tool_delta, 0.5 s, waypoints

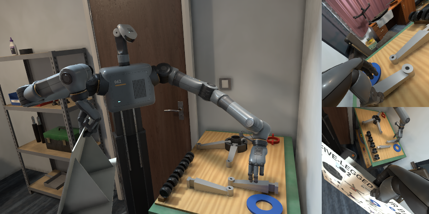R -330 310 828, -49 87 -8, 85 50 15, 0, tips 17 40 123, 24 53 125, 6 53 124, -14 43 56. L 365 639 927, -1 100 0, 44 0 90, 48, tips 16 -14 123, 26 -79 125, 6 -79 125, -13 -40 67. Base. Camera 1545, -3 28 96, 99 10 0

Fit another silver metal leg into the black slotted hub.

R500500499500500500500t508540477i498473484m500485491r500500500 L499503542500499501501t500500500i500500500m500500500r500500499 B500500500
